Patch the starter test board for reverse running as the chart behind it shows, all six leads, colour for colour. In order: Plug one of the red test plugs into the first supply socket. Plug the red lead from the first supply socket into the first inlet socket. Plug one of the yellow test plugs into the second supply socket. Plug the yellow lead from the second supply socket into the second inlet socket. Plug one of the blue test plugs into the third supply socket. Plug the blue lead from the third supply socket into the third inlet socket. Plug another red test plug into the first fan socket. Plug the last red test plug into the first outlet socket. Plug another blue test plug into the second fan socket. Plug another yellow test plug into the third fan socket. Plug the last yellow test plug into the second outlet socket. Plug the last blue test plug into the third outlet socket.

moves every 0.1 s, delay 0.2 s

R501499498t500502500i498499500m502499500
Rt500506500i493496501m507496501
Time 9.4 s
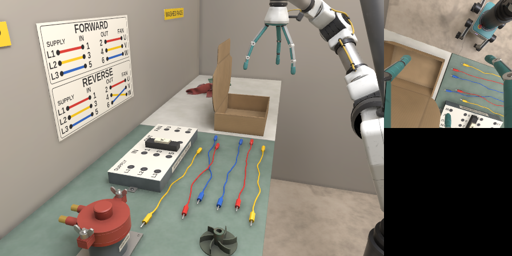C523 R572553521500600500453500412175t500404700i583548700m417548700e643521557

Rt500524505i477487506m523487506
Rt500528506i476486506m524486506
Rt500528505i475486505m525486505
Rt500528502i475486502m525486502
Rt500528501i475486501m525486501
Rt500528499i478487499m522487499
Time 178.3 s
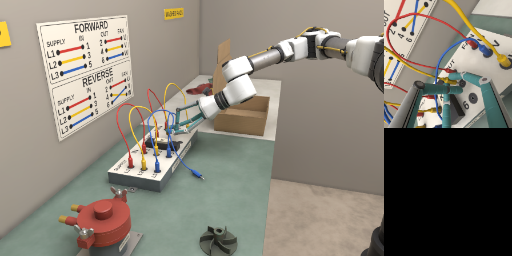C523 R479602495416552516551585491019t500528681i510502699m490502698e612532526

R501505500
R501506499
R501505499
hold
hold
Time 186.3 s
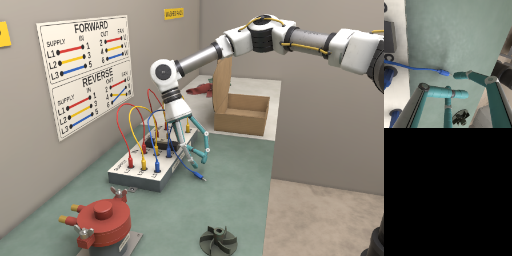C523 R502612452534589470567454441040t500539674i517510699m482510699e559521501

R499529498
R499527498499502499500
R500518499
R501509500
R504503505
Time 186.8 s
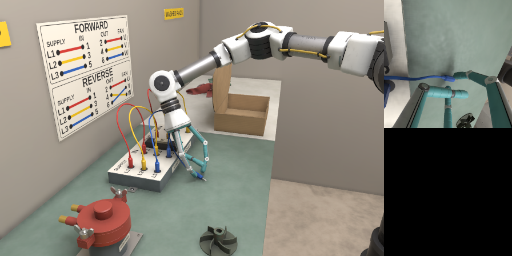C523 R502622451535587467564451440040t500539674i517510699m482510699e557528500

R506500510
R508499513
R507498512
hold
R501499501
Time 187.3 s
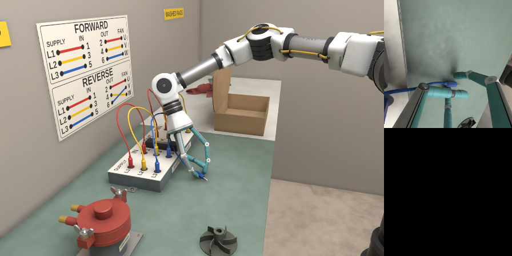C523 R504623455535588467564452440040t500539674i517510699m482510699e559528503

hold
R499499498
hold
hold
hold
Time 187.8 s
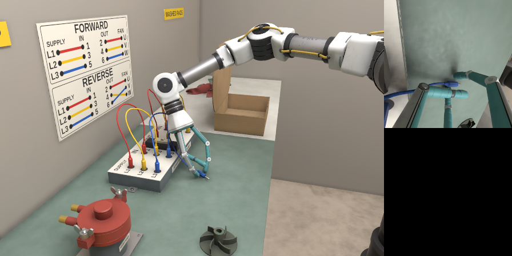C523 R504623456535588467564452440040t500539674i517510699m482510699e560528503

R500498497501499501500
R499497497502498502500
R499496496502498502500
R499496496502498502500
hold
R500498497501499501500
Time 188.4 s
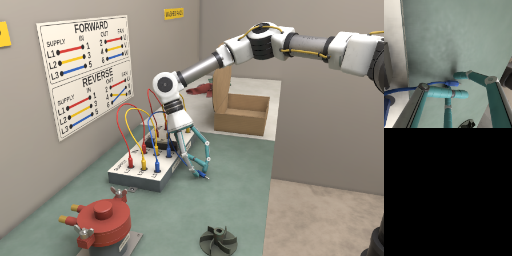C523 R503622455534589469565454440040t500539674i517510699m482510699e559527502

hold
hold
hold
Rt500495504i492495501m508495501
Rt500491506i489493498m511494498
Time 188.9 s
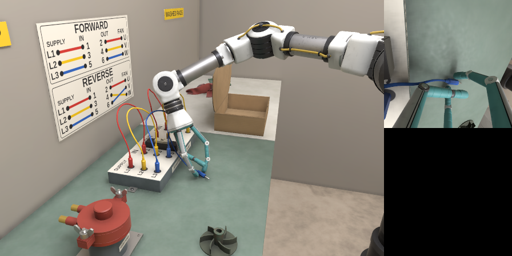C523 R503622455534589470567455441040t500539674i517510699m482510699e559526502

Rt500490506i488493498m512493498
Ri486492495m514492495
Ri485493494m515493494
Ri485495494m515496494
Ri486498495m515499495
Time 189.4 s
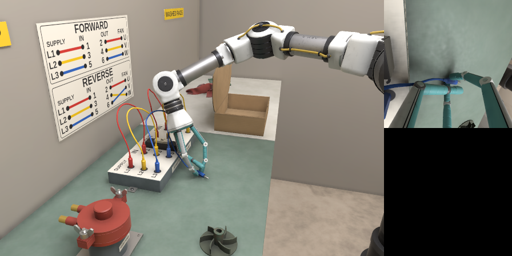C523 R503622455534589470567455441020t500528681i510502699m489502699e559526502

Ri486500495
hold
Ri485499495
hold
hold
